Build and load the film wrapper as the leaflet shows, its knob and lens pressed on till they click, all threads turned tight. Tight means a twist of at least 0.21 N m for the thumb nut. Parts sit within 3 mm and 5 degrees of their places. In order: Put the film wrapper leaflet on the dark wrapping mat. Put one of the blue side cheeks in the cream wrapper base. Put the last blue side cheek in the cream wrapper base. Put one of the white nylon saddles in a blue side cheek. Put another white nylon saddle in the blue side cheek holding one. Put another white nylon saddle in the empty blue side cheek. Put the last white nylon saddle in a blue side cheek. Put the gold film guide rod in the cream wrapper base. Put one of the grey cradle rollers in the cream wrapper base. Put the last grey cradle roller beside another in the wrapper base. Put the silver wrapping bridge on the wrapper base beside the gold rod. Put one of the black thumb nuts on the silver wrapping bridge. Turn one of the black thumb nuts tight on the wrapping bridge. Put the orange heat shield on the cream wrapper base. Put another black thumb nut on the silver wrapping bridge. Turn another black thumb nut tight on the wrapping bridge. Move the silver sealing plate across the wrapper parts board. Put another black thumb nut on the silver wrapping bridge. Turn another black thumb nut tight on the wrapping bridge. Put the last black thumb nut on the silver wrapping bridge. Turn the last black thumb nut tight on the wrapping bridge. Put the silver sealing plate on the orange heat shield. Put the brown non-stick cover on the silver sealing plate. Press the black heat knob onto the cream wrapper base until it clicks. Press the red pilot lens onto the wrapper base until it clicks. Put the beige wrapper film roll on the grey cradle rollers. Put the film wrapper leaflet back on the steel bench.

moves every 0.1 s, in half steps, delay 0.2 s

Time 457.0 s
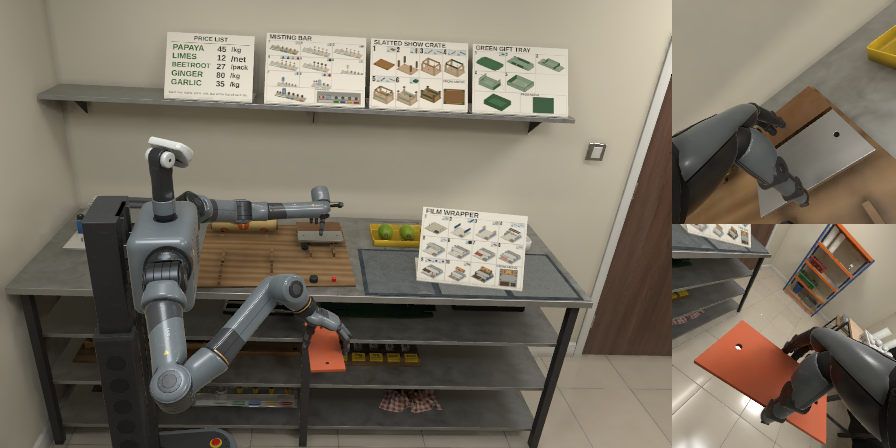C525 R504730543500600500599500516084t517496624i528597625m506597625r483598622e418720483 L495759784500600500511500401096t517509623i529397624m506397624r482397621e418714714

Rt502533500i504481501m497489500r496495501 L498542501
Ri504481501m497489500r496495501 L500536500
Ri504481502m497489500r496495501 L500524500
Ri504481502m497490500r496495500 L500512500
Ri504481502m497490500r496495500
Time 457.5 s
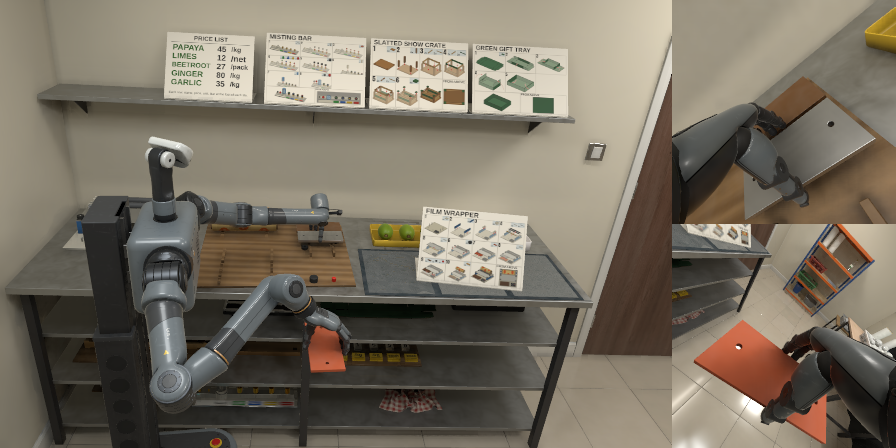C525 R504730543500600500599500516084t517496624i528597625m506597625r483598622e418720483 L495769784500600500511500401096t517509623i529397624m506397624r482397621e418717712

Ri504481502m497489500r496495500
Ri504481502m497489500r496494501
Ri504481502m497489500r496494501 L500502500i500501500
Ri504481502m497489500r496494501 Lt500495501i499506501m500504500r500504500
Ri504481502m497489500r496494501 Lt500494500i499507500m500505500r500505500
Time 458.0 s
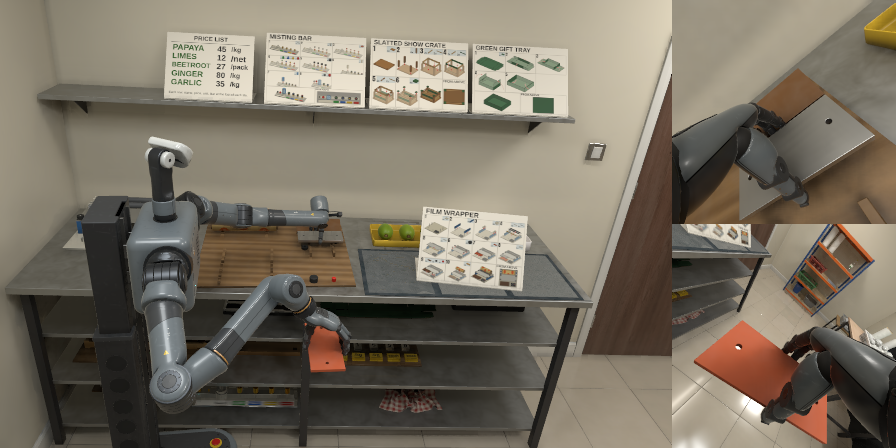C525 R504730543500600500599500516084t517497624i528597625m506597625r483598621e418720483 L495770784500600500510500401096t517509623i529397624m506397624r482397621e419717712

Ri504481501m497489500r496494501 Lt500494500m500505500r500505500
Ri504481501m497490500r496495501 Lt500501500i500500501m500505500r500505500
Ri504481501m497490500r496495501 Lt500496501i500503501m500501500r501507500
Ri504481502m497490500r496495501 Lt500481502i499511501m500504500r500502500
Ri504481502m497490500r496495501 Lt501466501i499519501m500507500r500504501
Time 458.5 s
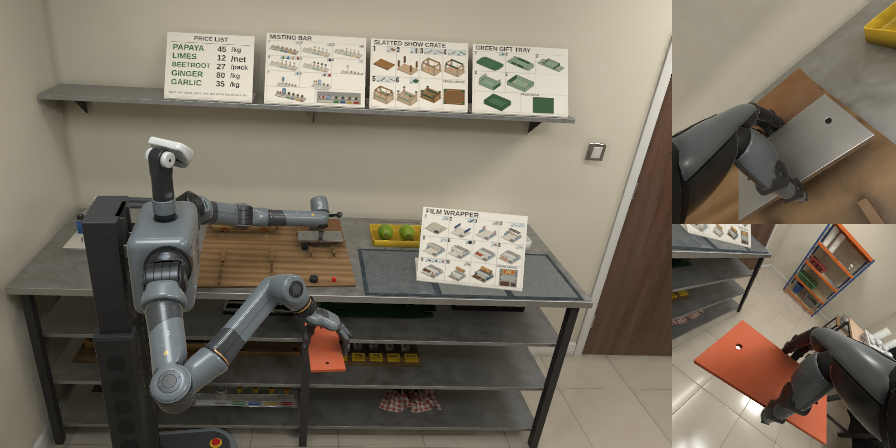C525 R504730543500600500599500516084t517496624i528597625m506597625r483597622e418720483 L495770784500600500511500401088t517506623i528401624m506402624r483402621e419717712

Ri504481502m497490500r496495501 Lt501460499i498521501m500510500r500505501
Ri504481502m497489500r496495501 Lm500511500
Ri504481502m497489500r496495500 Lt502463499i498522501
Ri504481502m497489500r496496500
Ri504481502m497489500r496496500
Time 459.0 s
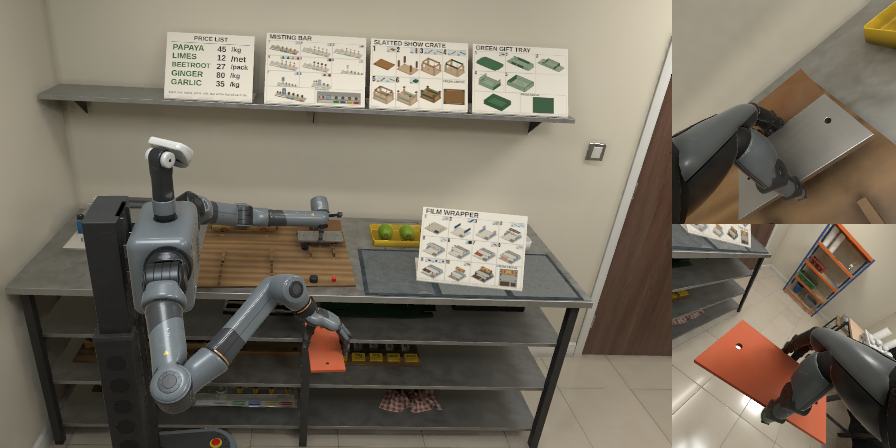C525 R504730543500600500599500516084t517497624i528597625m506597625r483598622e418720483 L495770784500600500511500401084t516503624i528403625m506402624r483402621e419717712

Ri504481502m497489500r496494501
Ri504481502m497489500r496494501 L498494501
Ri504481501m497489500r496494501 L498478501
Ri504481501m497489500r496495501 L495460498
Ri504481501m497490500r496495501 L478446486e454492528
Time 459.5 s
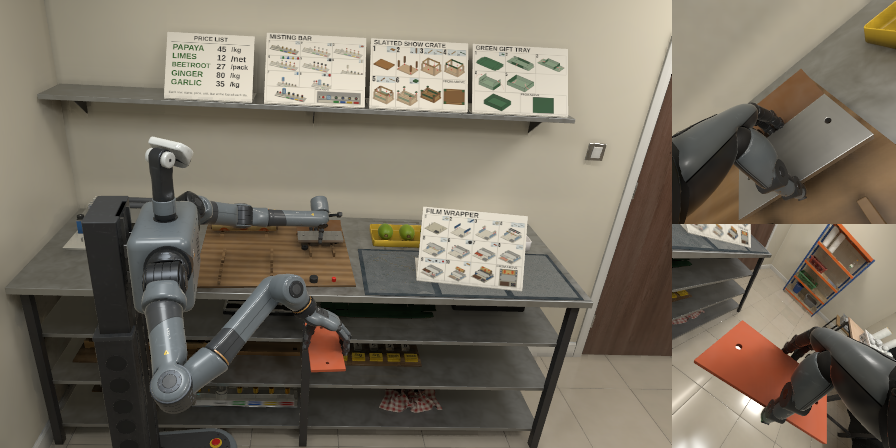C525 R504730543500600500599500516084t517497624i528597625m506597625r483598622e418720483 L495770784500600500511500401084t516503624i528403625m506402624r483402621e418717712

Ri504481502m497490500r496495501 L452446469
Ri504481502m497490500r496495501 L426462455
Ri504481502m497489500r496495501 L408484446
Ri504481502m497489500r496495500 L402494442
Ri504481502m497489500r495495500 L402494442
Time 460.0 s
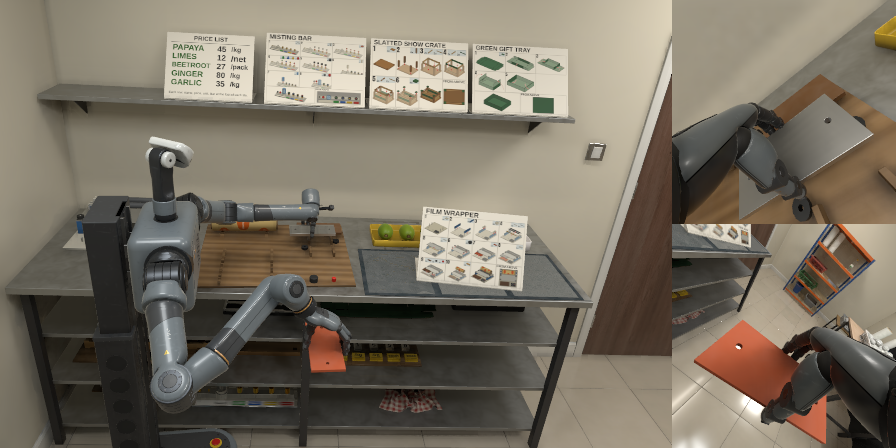C525 R504730543500600500599500516084t517497624i528597625m506597625r483598622e418720483 L483760777500600500511500401084t516503624i528403625m506402624r483402621e402718719

Ri504481502m497489500r496495500 L404494441
Ri504481502m497490500r496494501 L404494441e395496494
Ri504481502m497490500r496494501 L404494441e401494487
Ri504481502m497489500r496494501 L404494441498498501500e403498477
Ri504481501m497489500r496494501 L402496442t503463499r500506501e406502469
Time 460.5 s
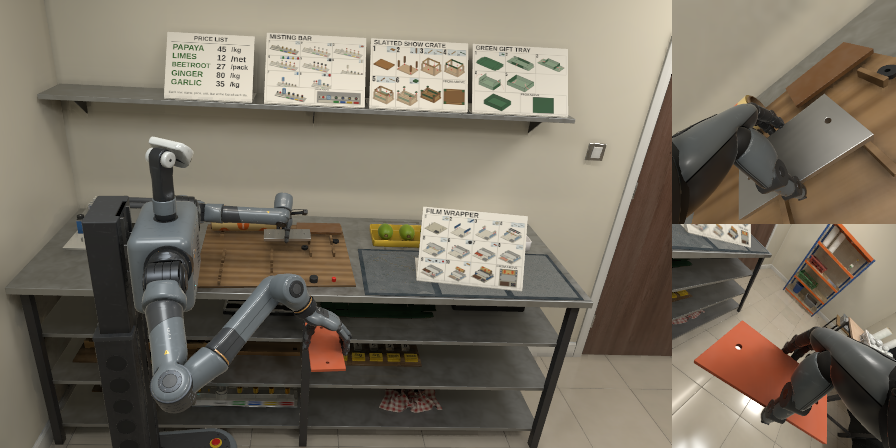C525 R504730543500600500599500516084t517497624i528597625m506597625r483598621e418720483 L457760762501600501511501401084t516503624i528403625m506402624r483402621e371720720

Ri504481501m497489500r496494501 L403496444e407502462
Ri504481501m497490500r496495501 L402496442e407500453
Rt502534501i504482502m497490500r496495501 L408498446e412496449
Ri504482502m497490500r496495501 L421510453e425494449
Ri504481502m497489500r496495501 L440520466e445494458
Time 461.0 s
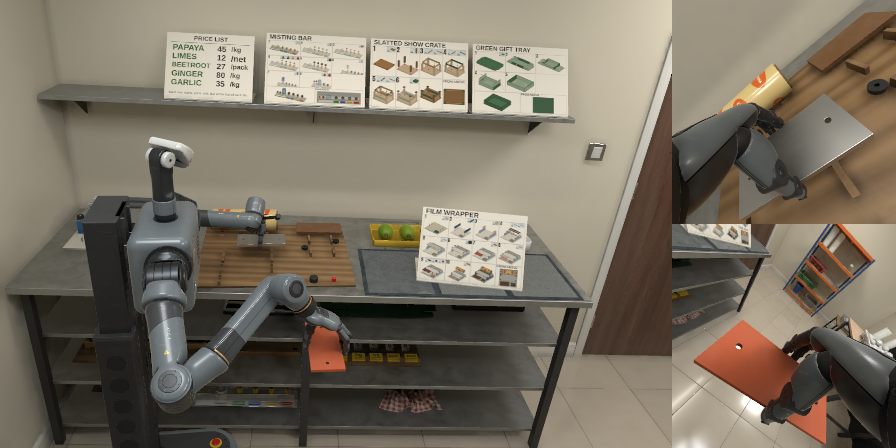C525 R504730543500600500599500516084t517496624i528597625m506597625r483598622e418720483 L431760747501600500511500401084t517503624i528403625m506402624r483402621e345720711

Ri504481502m497489500r495495501 L469526481e474496477
Ri504481502m497489500r495495501 L490524494
Ri504481502m497489500r495495500
Ri504481501m497489499r495496500 L500500500
Ri504481501m497489499r495495500
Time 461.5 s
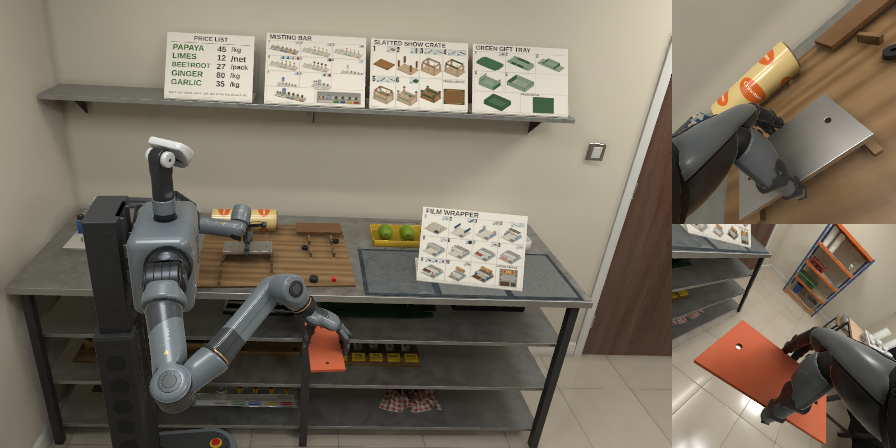C525 R504730543500600500599500516084t517497624i528597625m506597625r483598622e418720483 L420766741500600500512500401084t517503624i528403625m506402624r483402621e332719703

Ri504481501m497490500r496494501
Ri504482501m497490500r496494501
Ri504482501m497490500r496494501
Ri504482501m497490500r496495501
Ri504482501m497490500r496495501
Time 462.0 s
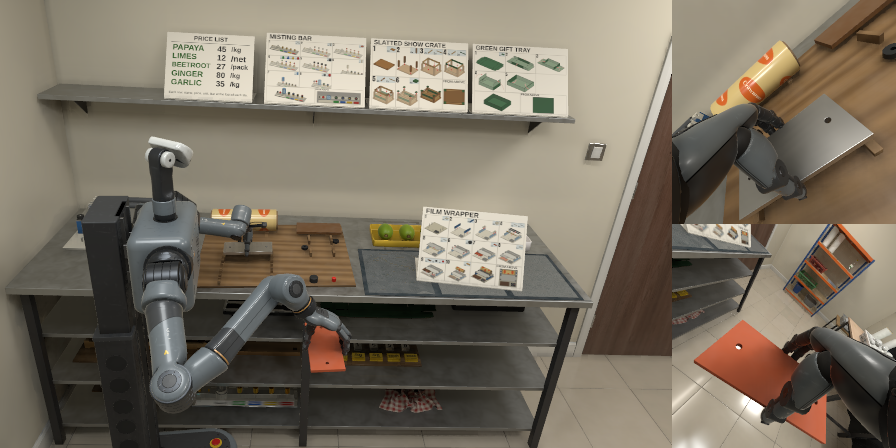C525 R504730543500600500599500516084t517496624i528597625m506597625r483597622e418720483 L420766741500600500512500401084t517503624i528403625m506402624r483402621e332719703

Ri504482502m497490500r496495501
Ri504481502m497489500r495495501
Ri504481502m497489500r495495501
Rt502533500i504481502m497489500r495495501
Ri504481501m497489500r495495500 L499494498
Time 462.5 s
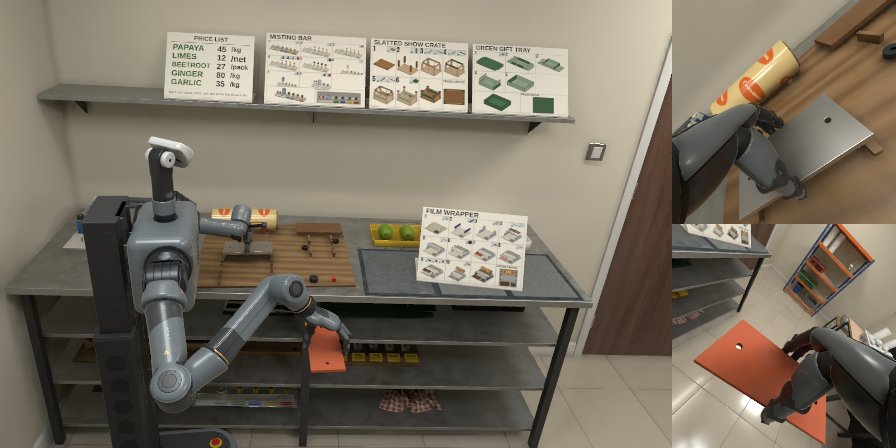C525 R504730543500600500599500516084t517497624i528597625m506598625r483598622e418720483 L420766741500600500512500401084t517503624i528403625m506402624r483402621e332719703

Ri504481501m497489500r495495500
Ri504481501m497489500r495495500
Ri504481502m497489500r496494501
Ri504481502m497489500r496494501 L499502498
Ri504481502m497489500r496494501 L497510499
Ri504481501m497489500r496494501 L497514499
Ri504481501m497489500r496494501 L497516499
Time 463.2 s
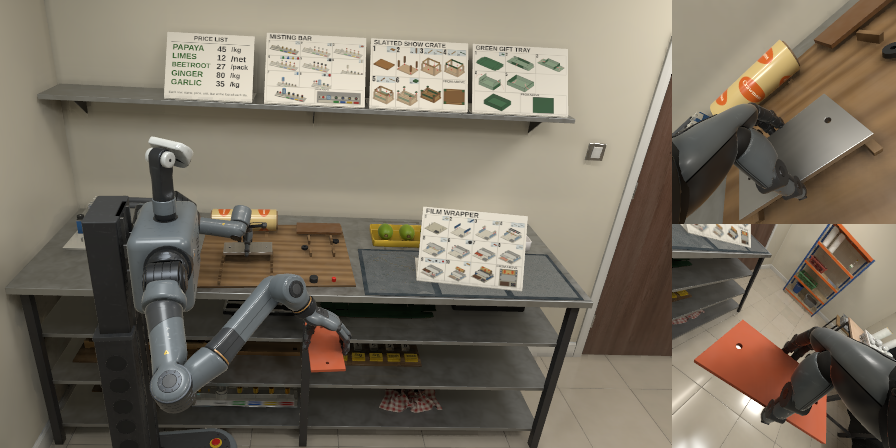C525 R504730543500600500599500516084t517497624i528597625m506598625r483598622e418720483 L420767741500600500512500401084t517503624i528403625m506402624r483402621e332719702

Ri505481501m497489500r495494501 L498514501500502500500
Ri505481502m497489500r495495501 L497512499
Ri505481502m497490500r495495501 L497506499
Ri505481502m497489500r495495501 L499500498
Ri505481502m497489500r495495501
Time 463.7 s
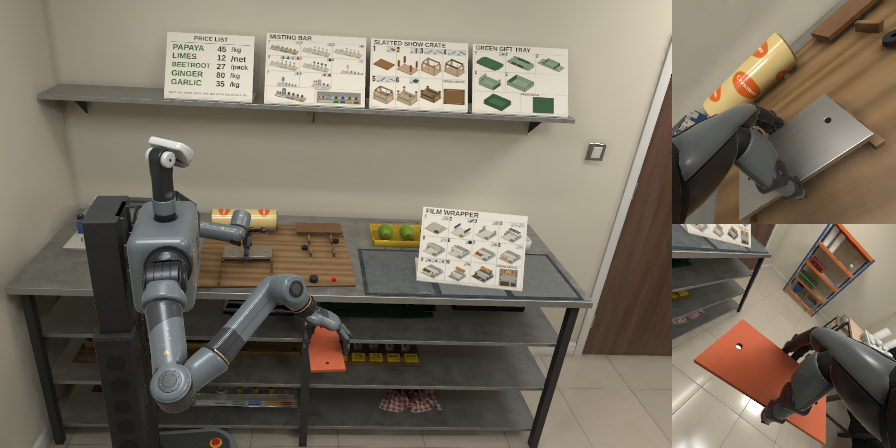C525 R504730543500600500599500516084t517497624i528597625m506597625r483598622e418720483 L420772741500600500511500401084t517503624i528403625m506402624r483402621e332720702

Ri505481501m497489500r495495501
Ri505481501m497489500r495495500 L500500500t503467500i499519501m500510500r500505501
Ri505481501m497489500r495495500 Lt501485501i500509501m500505500r500502500
Ri505481502m497489500r495495500 Lt500501500i500499500m500499500r500499500
Ri505481502m497489500r495494501 Lr500499500
Ri505481502m497489500r496494501 Lt500501500i500498500m500498500r500498500
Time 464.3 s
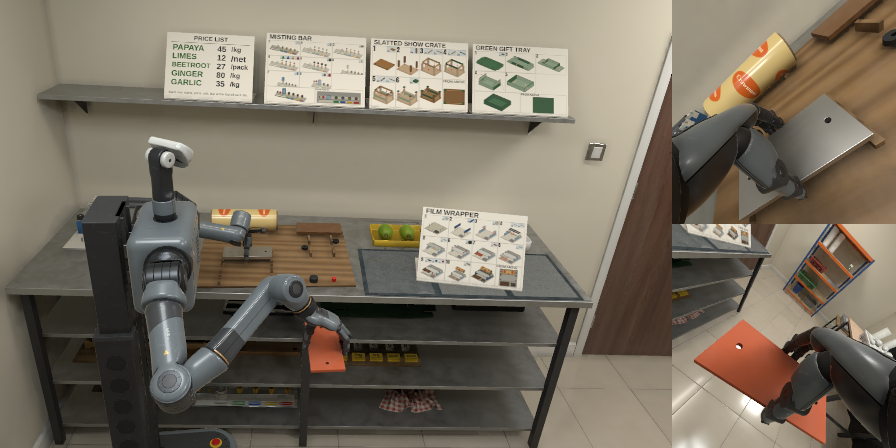C525 R504730543500600500599500516084t517497624i528597624m506597625r483598621e418720483 L420772741500600500511500401084t517503624i528402624m506402624r483402621e332720702

Ri505481502m497489500r496494501 Lt500501500i500498500m500498500r500498500
Ri505481501m497489500r495494501 Lt500502500i500497500m500496500r500496500
Ri505481501m497489500r495494501 Lt500504499m500496500r500496500
Ri505481501m497489500r495495501 Li500498500
Ri505481502m497489500r495495501 Lt500502500
Ri505481502m497489500r495495501
Ri505481502m497489500r495495501
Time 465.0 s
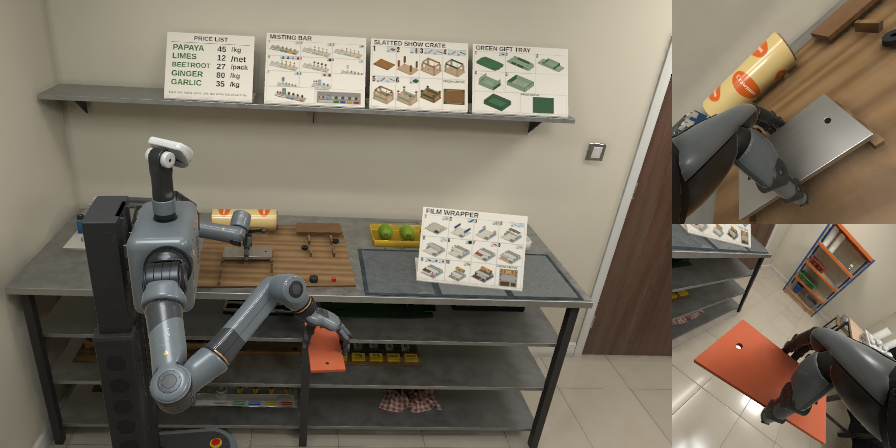C525 R504730543500600500599500516084t517497624i528597624m506597625r483598622e418720483 L420772741500600500511500401096t517510622i529397624m506396624r482396621e332720702

Ri505481502m497489500r495495501
Ri505481501m497489500r495495501
Ri505481501m497489500r495495500
Ri505481501m497489500r495495500
Ri505481502m497489500r495495500
Ri505481502m497489500r495494501
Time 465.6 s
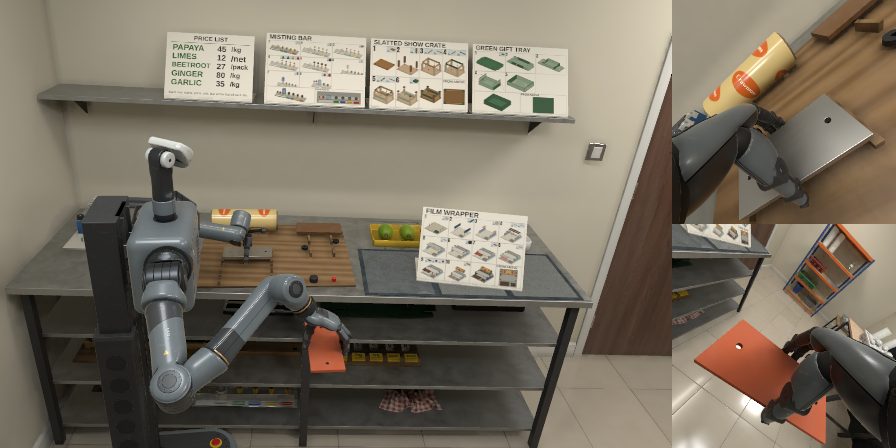C525 R504730543500600500599500516084t517497624i528597625m506597625r483598622e418720483 L420772741500600500511500401096t517510623i529397624m506396624r482396621e332720702

Ri505481502m497489500r495494501
Ri505481501m497489500r495494501
Ri505481501m497489500r495494501
Ri505481501m497489500r495494501 L500496500
Ri505481502m497489500r495495501 L500482500
Ri505481502m497489500r495495501 L500468500e498490505
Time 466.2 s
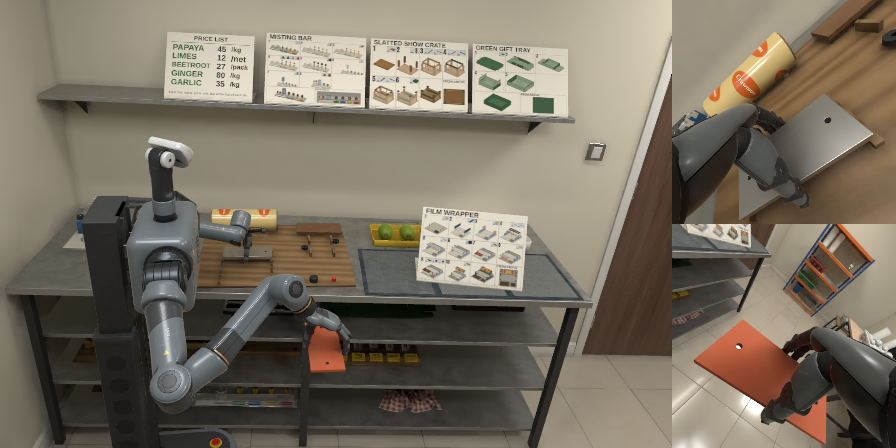C525 R504730543500600500599500516084t517497624i528597624m506597625r483597622e418720483 L420772741500600500511500401096t517510623i529397624m506396624r482396621e332720702

Ri505481502m497489500r495495501 L499458498e498488505
Ri505481502m497489500r495495501 L500452500e500492504
Ri505481501m497489500r495495501 L500460500
Ri505481501m497489500r495495500 L500474500
Ri505481501m497489500r495495500 L500488500
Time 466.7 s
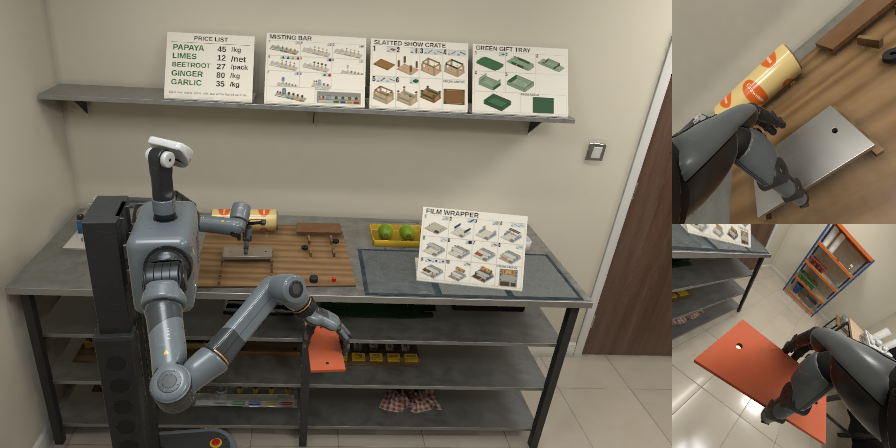C525 R504730543500600500599500516084t517497624i528597625m506597625r483598622e418720483 L420762741500600500511500401096t517510623i529397624m506396624r482396621e332718702

Ri505481502m497489500r495495500
Ri505481502m497489500r495494501
Ri505481502m497489500r495494501
Ri505481501m497489500r495494501
Ri505481501m497489500r495494501
Ri505481501m497489500r495494501 L501500502
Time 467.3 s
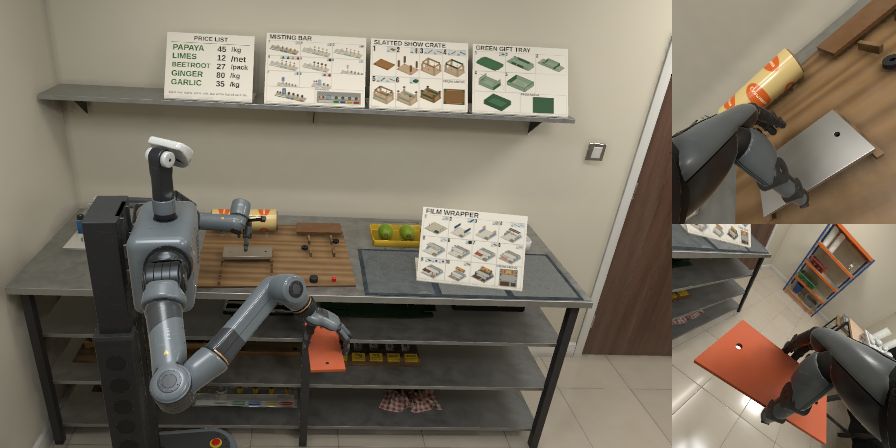C525 R504730543500600500599500516084t517497624i528597625m506597625r483598621e418720483 L420760741500600500511500401096t517510623i529397624m506396624r482396621e332718703

Ri505481502m497489500r495494501
Ri505481502m497489500r495495501
Ri505481502m497489500r495495501
Ri505481502m497489500r495495501
Ri505481501m497489500r495495501
Ri505481501m497489500r495495501
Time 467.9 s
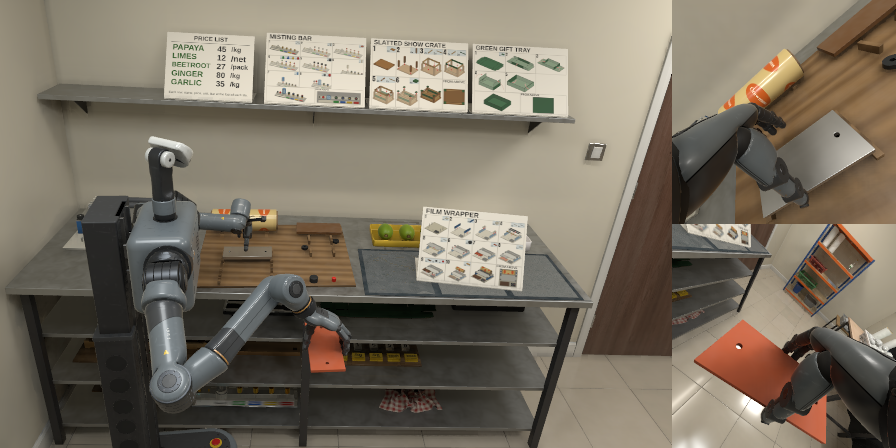C525 R504730543500600500599500516084t517497624i528597625m506597625r483598622e418720483 L420760741500600500511500401096t517510623i529397624m506396624r482396621e332718703

Ri505481501m497489500r495495500 Lt500501500i500499500r501512501
Ri505481502m497489500r495495500 Lt500502499i500498499m500498500r503537493
Ri505481502m497489500r495495500 Lt500502499i500498499m500497500r505560467
Ri505481502m497489500r495494501 Lr503548451
Ri505481501m497489500r495494501 Lt501501500r501526457
Ri505481501m497489500r495494501 Lr500506478
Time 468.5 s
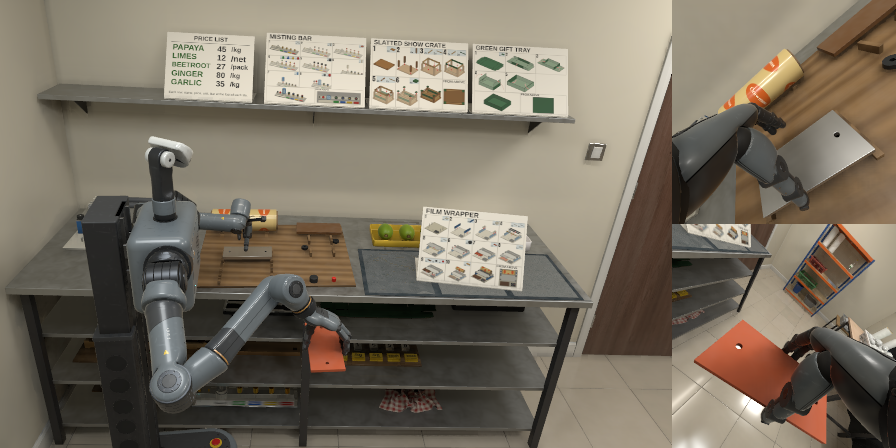C525 R504730543500600500599500516084t517497624i528597625m506597625r483598621e418720483 L420760741500600500511500401096t516512622i529397625m506395624r486435613e332718703

Ri505481501m497489500r495494501
Ri505481502m497489500r495494501 Lt500496501i500499499m500502500r500500495
Ri505481502m497489500r495494501 L513500505500502500500t500490502i500504500m500508501
Ri505481502m497489500r495495501 L530500512500504500500t500489501i499509499m500513500
Ri505481502m497489500r495495501 L552500522500508500500t500488500i499508499m500513500
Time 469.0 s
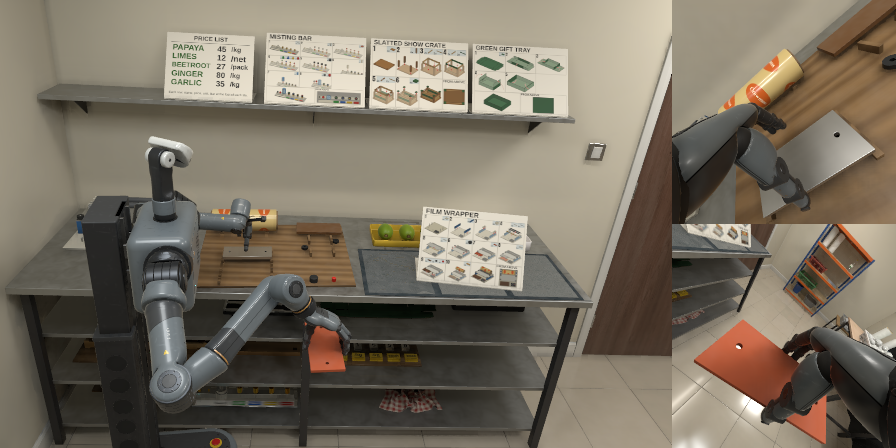C525 R504730543500600500599500516084t517497624i528597624m506597625r483597622e418720483 L420760741500600500511500401096t517512622i529399625m506394624r487460570e332718703

Ri505481501m497489500r495495501 L574498529500512500500t499489500m500512500e557498546
Ri505481501m497489500r495495501 L595496537500516500500t499488500i499506499m500512500e575492555
Ri505481501m497489500r495495501 L608496542500518500500t500486500i499510500m500512500e590490555
Ri505481502m497489500r495495500 L617494547500520500500t500487500i499511500m500512500e596490548
Ri505481502m497489500r495495500 L618494548501520497500i499511500m500505500e598488540
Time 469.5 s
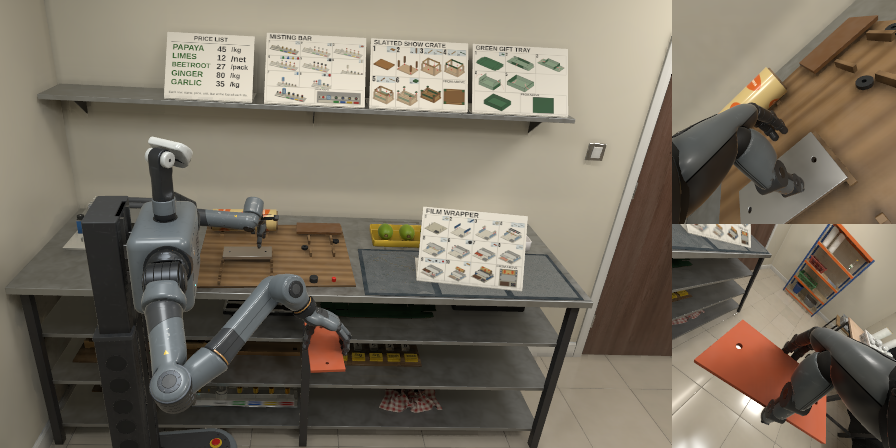C525 R504730543500600500599500516084t517497624i528597625m506597625r483598622e418720483 L436759747500600500502500400066t517494624i527410625m506412625r487460567e346718713

Ri505481502m497489500r495495500 L618496548501520497500t500498500i500505500m500505500
Ri505481501m497489500r495494501 L614496546501520497500t500498500i500505500m500503500
Ri505481501m497489500r495494501 L600500539501516497500t500498500r500500499
Ri505481501m497489500r495494501 L582508532501514497500t500501500i500501500m500501500r500499500
Ri505481502m497489500r495494501 L553518519501510497500t500498500i500502500m500502500r500499500
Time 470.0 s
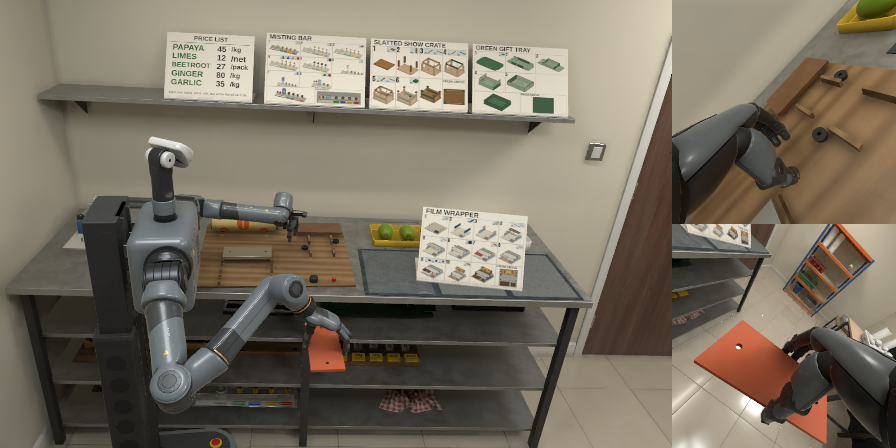C525 R504730543500600500599500516084t517497624i528597625m506597625r483598621e418720483 L468758760499600500483500401042t517483624i526424625m506424625r487460567e373715723

Ri505481502m497489500r495494501 L523526507t500499500i500500499m500501500r500500501
Ri505481502m497489500r495494501 L504522500t500499500i500500499
Ri505481502m497489500r495495501 Li500499500r500501500
Ri505481501m497489500r495495501
Ri505481501m497489500r495495501
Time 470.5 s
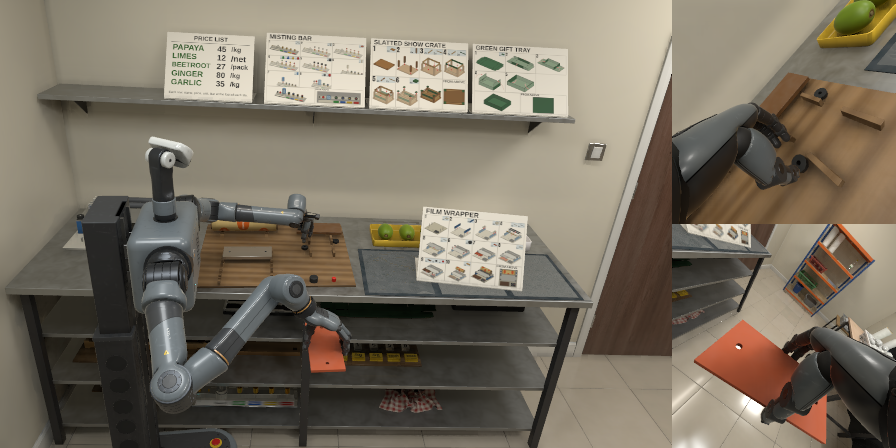C525 R504730543500600500599500516084t517497624i528597625m506597625r483598622e418720483 L481762764500600500477500403038t517481624i526426624m506426624r487460567e384718722

Ri505481501m497489500r495495501
Ri505481502m497489500r495495500
Ri505481502m497489500r495495500
Ri505481502m497489500r495495500
Ri505481502m497489501r495494501 L500502500
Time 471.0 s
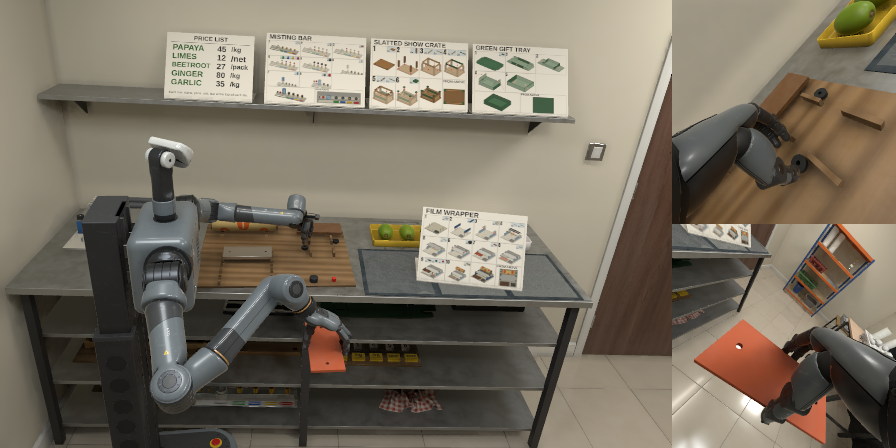C525 R504730543500600500599500516084t517497624i528597625m506597625r483598622e418720483 L480763764500600500477500403039t517481624i526425625m506426624r487460567e384718722

Ri505481501m497489500r495494501 L498512501
Ri505481502m497489500r495494501 L497524499500502500500
Ri505481502m497489500r495494501 L497536499
Ri505481502m497489500r495494501 L497542499498502501500
Ri505481502m497489500r495494501 L497538499e501506497
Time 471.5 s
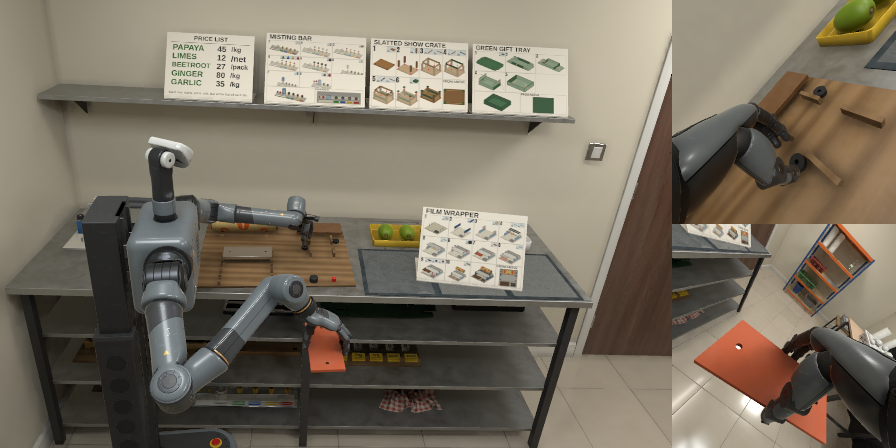C525 R504730543500600500599500516084t517496624i528597625m506597625r483597621e418720483 L480765764500600500476500403039t517481624i526425625m506426624r487460567e384719721

Ri505481502m497489500r495495501 L498530501
Ri505481502m497489500r495495501 L500518500
Ri505481502m497489500r495495501
Ri505481501m497489500r495495501
Ri505481501m497489500r495495500
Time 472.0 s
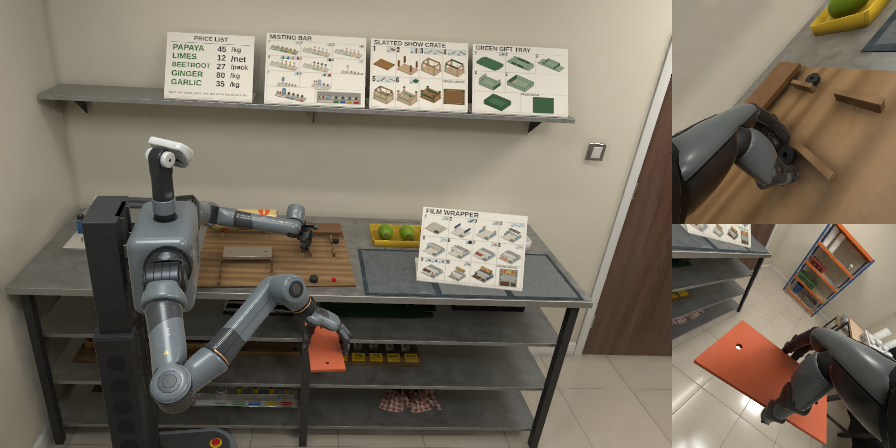C525 R504730543500600500599500516084t517497624i528597625m506597625r483598622e418720483 L480774764500600500475500403039t517481624i526425625m506426624r487460567e384721720

Ri505481501m497489500r495495500 Lt500499500i500501500m500501500
Ri505481502m497489500r495495500 Lt500495500i500505500m500505500
Ri505481502m497489500r495494501
Ri505481502m497489500r495494501 Lt500495500m500505500
Ri505481502m497489500r495494501 Lt500496500i500505500m500505500
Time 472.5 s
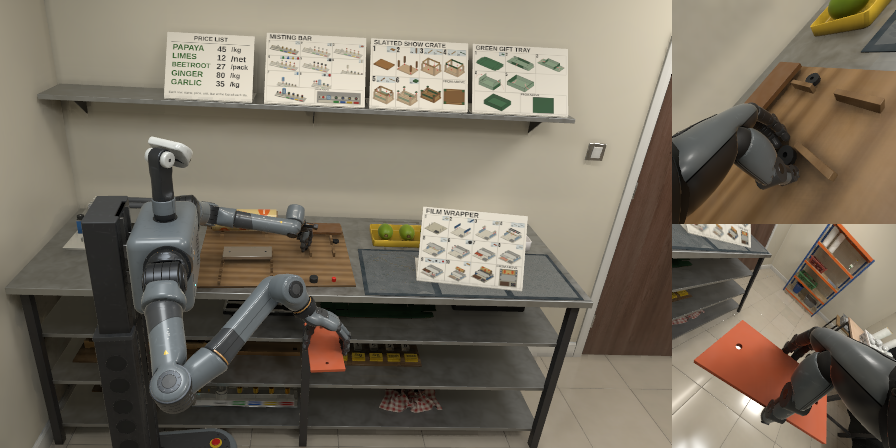C525 R504730543500600500599500516084t517496624i528597625m506597625r483598621e418720483 L480774764500600500475500403037t517480624i526425625m506427624r487460567e384721720

Ri505481502m497489500r495494501 Lt500496500i500505500m500505500
Ri505481502m497489500r495494501 Lt500495500i500505500m500505500
Ri505481502m497489500r495494501 Lt500498500i499506500m500502500
Ri505481501m497489500r495495501 Lt500501500i499506500m500499500
Ri505481501m497489500r495495501 Li499506500
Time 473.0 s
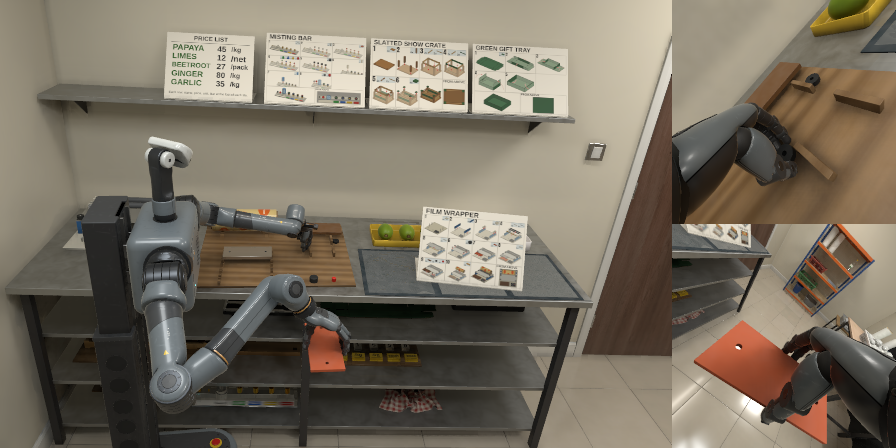C525 R504730543500600500599500516084t517497624i528597625m506597625r483597621e418720483 L480774764500600500475500403025t517475624i525432625m506434625r487460567e384721720

Ri505481501m497489500r495495501 Lt500497499i500502499m500502499
Ri505481502m497489500r495495501 Lt501482495i499508497m500508497r500499498
Ri505481502m497489500r495495500 Lt503470490i499513495m500514494r500500497
Ri505481502m497489500r495495500 Lt504465487i499517494m500516493
Ri505481502m497489500r495495500 Lt504468487m500517493r500500497
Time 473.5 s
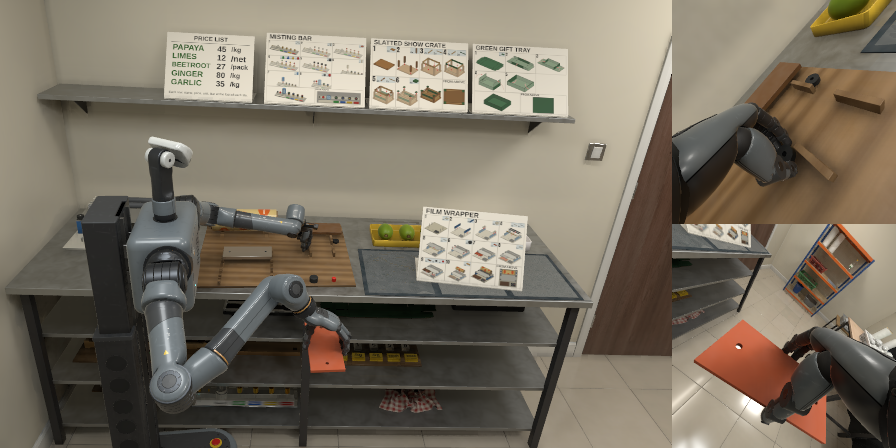C525 R504730543500600500599500516084t517496624i528597625m506597625r483598622e418720483 L480774764500600500475500403022t517474623i525436625m506435624r487460566e384721720

Ri505481502m497489500r495494501 Lr500500497
Ri505481502m497489500r495494501 Lr500500497
Ri505481502m497489500r495494501 Lr500500497
Ri505481501m497489500r495494501
Ri505481501m497489500r495494501 Lr500499497
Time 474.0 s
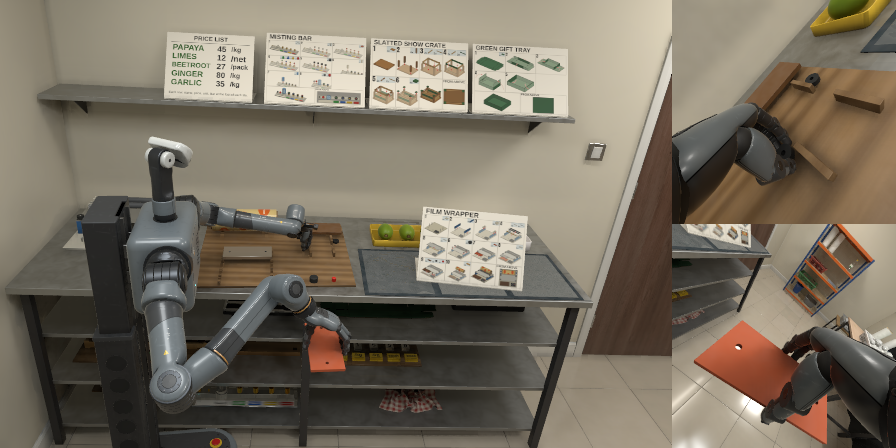C525 R504730543500600500599500516084t517497624i528597625m506597625r483597621e418720483 L480774764500600500475500403019t517471623i525436624m506434625r487460562e384721720

Ri505481501m497489500r495494501 L499490498
Ri505481502m497490500r495495501 L499472498
Ri505481502m497490500r495495501 L500444500t503474490i499515495m500516493r500499498
Ri505481502m497490500r495495501 L500420500t503479493i499512496m500513494
Ri505481502m497489500r495495501 L494400505500498500500m500513495r500499499
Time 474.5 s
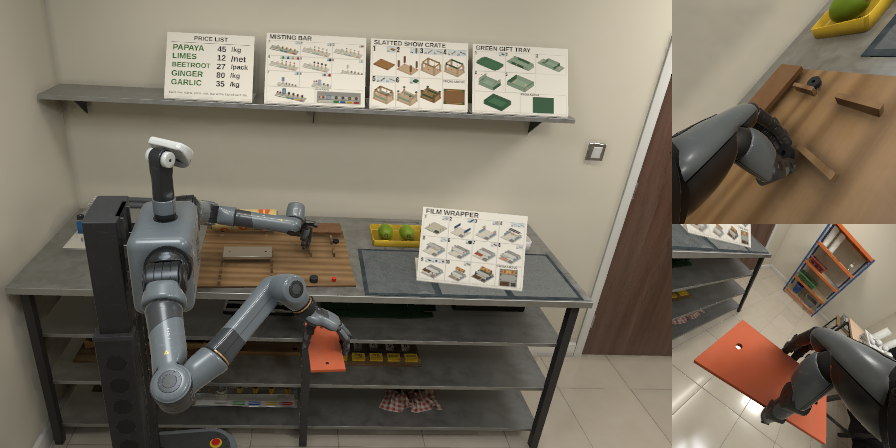C525 R504730543500600500599500516084t517497624i528597625m506597625r483598622e418720483 L480770764500600499475499403019t517471623i525436624m506434625r487459558e384720721

Ri505481502m497489500r495495501 L483390515501494502500t503477492r500499499e495454518
Ri505481502m497489500r495495500 L457408536501482502500t503475492i499513496m500514495
Ri505481502m497489500r495495500 L431436559500470500500t503472489i499515495m500515493r500499500
Ri505481501m497489500r495495500 L411468575500464500500t504469487i499516494m500517492
Ri505481501m497489500r495494501 L403488581500462500500t504468487
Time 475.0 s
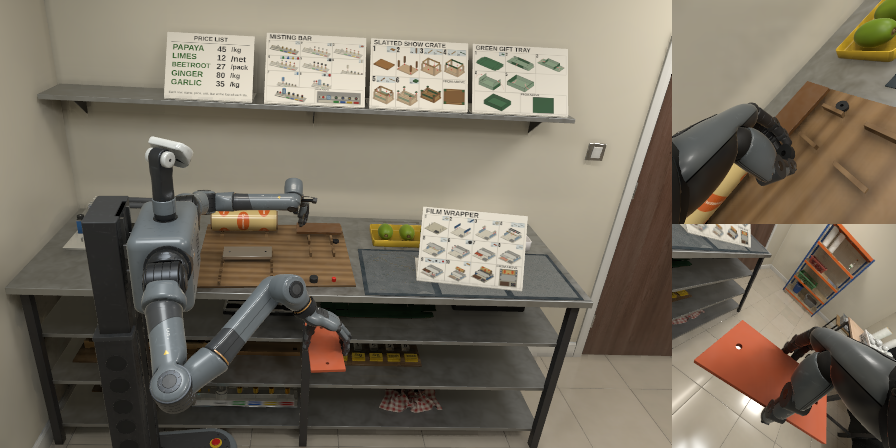C525 R504730543500600500599500515084t517497624i528597625m506597625r483598622e418720483 L474745769500600500485500401019t517472623i525436624m506435625r486457556e381711725

Ri505481501m497489500r495494501 L400498578500460500500
Ri505481502m497490500r495494501 L395500574501458502500
Ri505481502m497490500r495494501 L393500568501460502500e466492498
Ri505481502m497490500r495494501 L388500564501460502500
Ri505481502m497489500r495494501 L385498556501460502500
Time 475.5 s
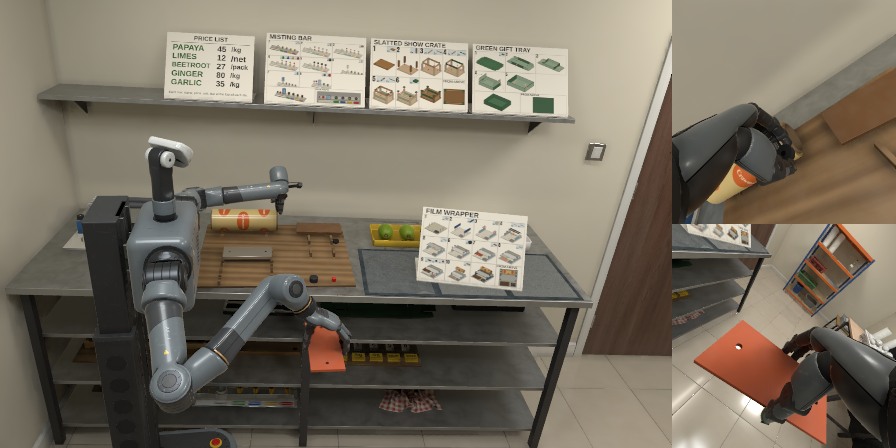C525 R504730543500600500599500516084t517496624i528597625m506597625r483597621e418720483 L447742790500600499521499402019t517472623i525437624m506435624r486457556e372708725

Ri505481502m497489500r495495501 L384500550501460502500
Ri505481502m497489500r495495501 L383500546501460502500
Ri505481502m497489500r495495501 L380500541501460502500e470498492
Ri505481501m497489500r495495501 L378500533503460501500e467498491
Ri505481501m497489500r494495500 L376500528503460501500e469500490
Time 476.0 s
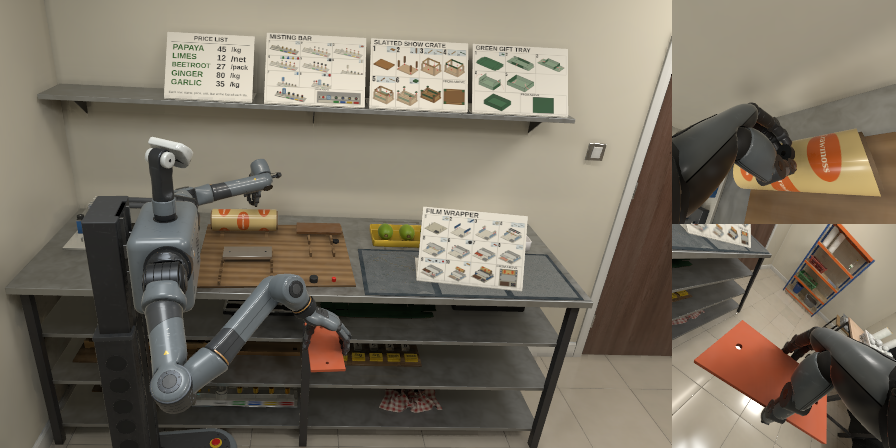C525 R504730543500600500599500516084t517497624i528597625m506597625r483598622e418721483 L415742805500600499556499417019t517472623i525437624m506435624r486457556e363708723

Ri505481501m497489500r494495500 L375500521501460502500e472498491
Ri505481502m497490500r494495500 L375500517501460502500e473500490
Ri505481502m497490500r495494501 L375500510501462502500e473502490
Ri505481502m497490500r495494501 L374500504501462502500e471498489
Ri505481502m497489500r495494501 L373500498500460500500e473496489
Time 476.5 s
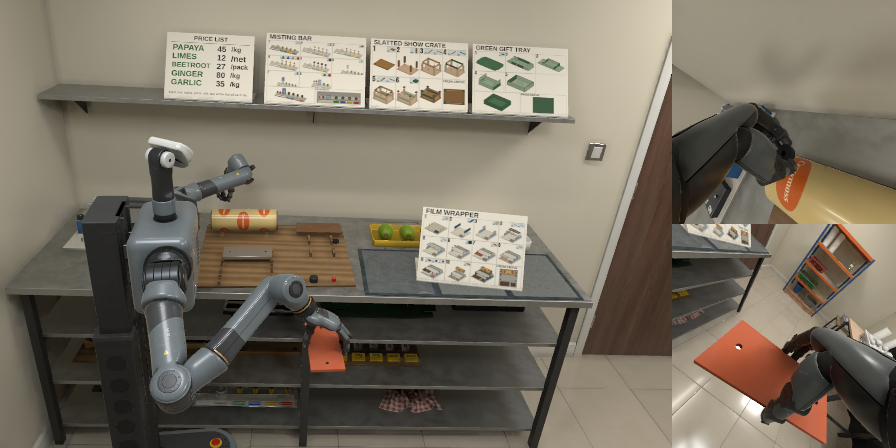C525 R504730543500600500599500516084t517497624i528597625m506597625r483598621e418720483 L381742812500600500583500443019t517472623i525437624m506435624r486457556e355708721

Ri505481502m497489500r495494501 L372498492500460500500t504469488i499515495e473496490
Ri505481502m497489500r495494501 L374498486501460502500t503470489m500516493e476498491
Ri505481502m497490500r495494501 L374500482501460502500t504468487m500517492e475496490
Ri505481501m497490500r495494501 L377500478499462503500
Ri505481501m497489500r495495501 L382500478499464503500
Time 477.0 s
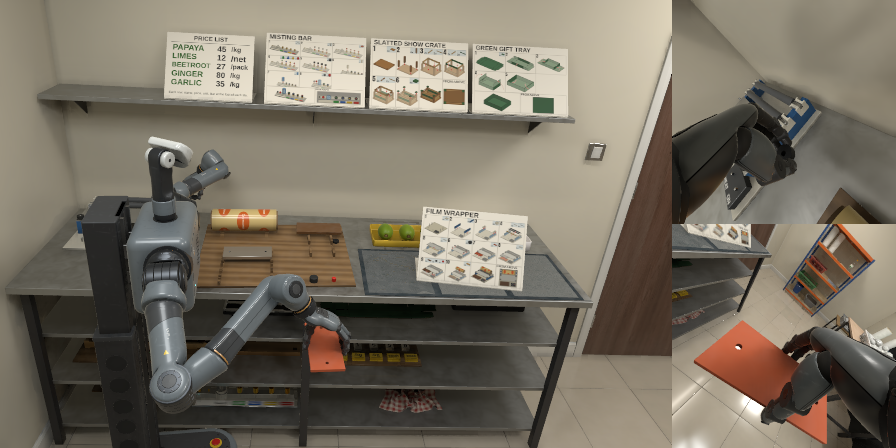C525 R504730543500600500599500516084t517496624i528597625m506597625r483597622e418720483 L347742811501600500597499478019t517472623i525437624m506435624r486457556e347708718

Ri505481501m497489500r495495501 L402512480501470502500
Ri505481502m497490500r494495501 L426528484501476502500
Ri505481502m497490500r494495501 L456534492501486502500t504469488
Ri505481502m497490500r494495500 L486532498t503476492i499512496m500513494
Ri505481502m497489500r494495500 L500522500t503475491m500514494
